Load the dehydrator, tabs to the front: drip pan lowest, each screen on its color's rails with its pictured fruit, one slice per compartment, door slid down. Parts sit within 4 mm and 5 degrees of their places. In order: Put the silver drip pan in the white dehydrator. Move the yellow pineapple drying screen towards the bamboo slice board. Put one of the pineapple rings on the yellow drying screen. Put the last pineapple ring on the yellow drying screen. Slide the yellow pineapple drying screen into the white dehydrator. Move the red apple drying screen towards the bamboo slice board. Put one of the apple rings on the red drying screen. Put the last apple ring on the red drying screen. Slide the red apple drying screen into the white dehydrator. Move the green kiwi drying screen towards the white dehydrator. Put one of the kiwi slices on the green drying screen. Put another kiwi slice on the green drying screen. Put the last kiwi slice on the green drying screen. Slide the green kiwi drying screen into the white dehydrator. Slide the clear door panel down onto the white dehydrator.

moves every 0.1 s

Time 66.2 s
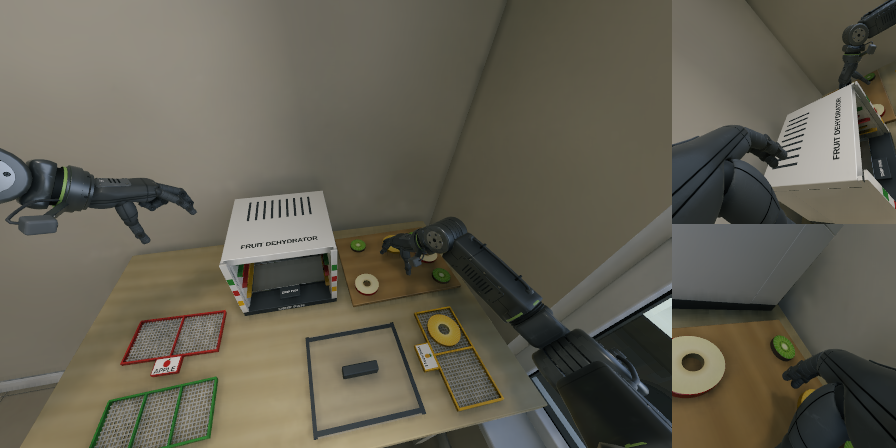C542 R545637363500600500441500581080t513489603i520588605m505589606r492534555l482533550e595602280 L423574333515598515433521429076t513506604i520416605m505416605r492467555l482467550e373552244

hold
R502499507500505500500
R504498515500510500500
R507497527500517500500
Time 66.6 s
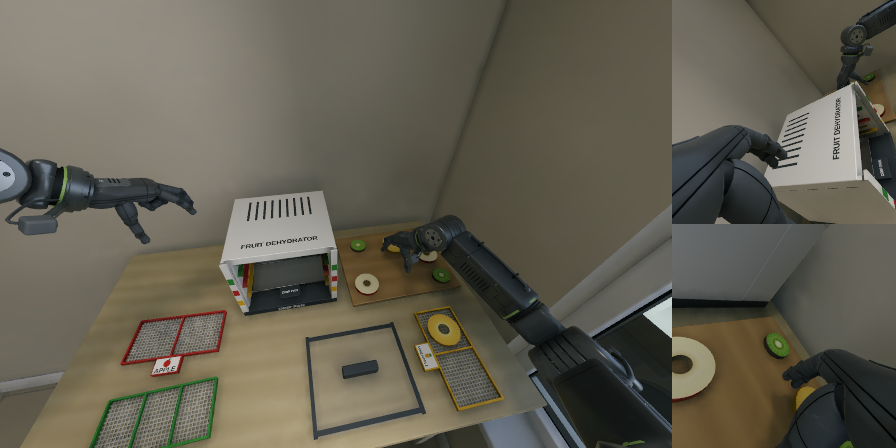C542 R545637366500600500447500584080t513489603i520588605m505589606r492534555l482533550e594602282 L423574333515598515433521429076t513506604i520416605m505416605r492467555l482467550e373552244

R508496535500522500500
R509495541500526500500
R509495544501528500500
R510495544501528499500
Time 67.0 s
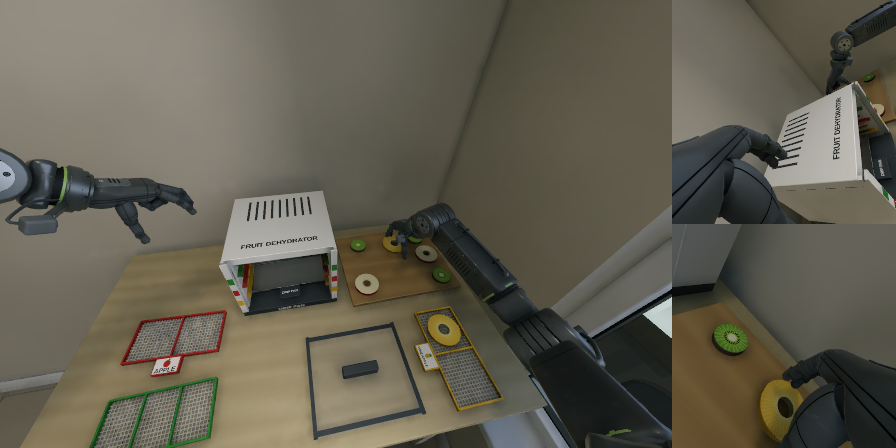C542 R548636378499600499469501595080t513489603i520588605m505589606r492534555l482533550e586600289 L423574333515598515433521429076t513506604i520416605m505416605r492467555l482467550e373552244

R509495541501527499500
R508495533501522499500
R506496525501517500500
R504498514
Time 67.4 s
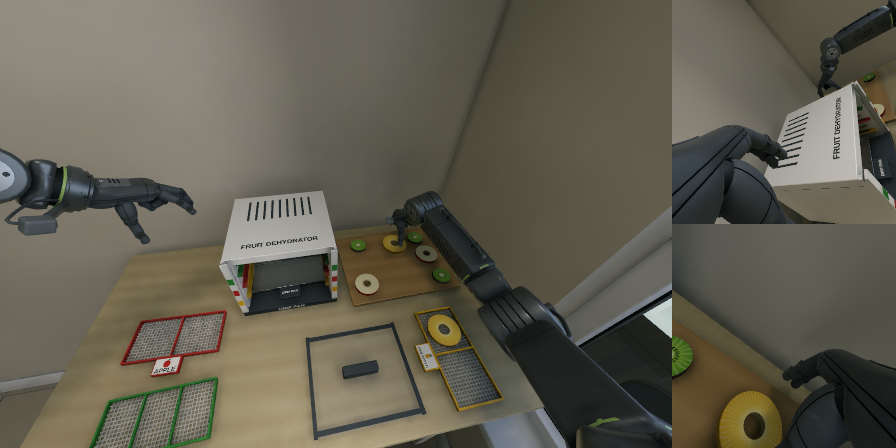C542 R550635390500600499495501600080t513489603i520588605m505589606r492534555l482533550e577596296 L423574333515598515433521429076t513506604i520416605m505416605r492467555l482467550e374552244

R503498506
hold
hold
hold
R501511499
